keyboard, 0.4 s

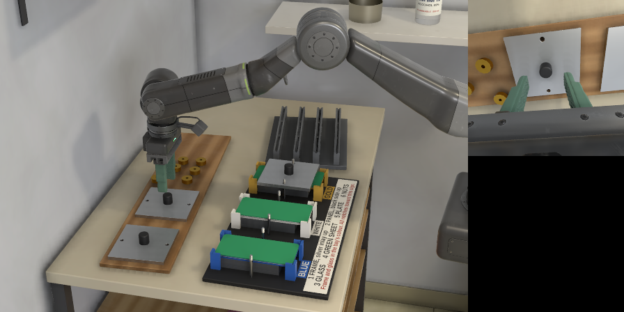R -172 871 1538, -1 100 0, -23 0 -97, 50. Base. Camera 948, -1 47 88, 100 2 0

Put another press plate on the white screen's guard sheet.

> f34
